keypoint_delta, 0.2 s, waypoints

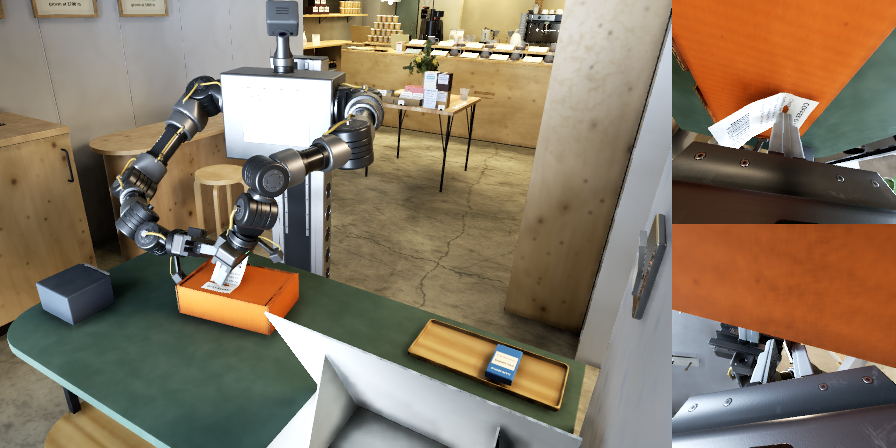R -242 541 1002, 95 0 -33, 28 50 82, 20. L -252 582 953, -45 88 15, -32 -1 -95, 0. Base. Camera 672, 1 42 91, 100 -2 0

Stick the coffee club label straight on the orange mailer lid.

R502488515499500499499500499 L499506499502500503502499503 B500500500
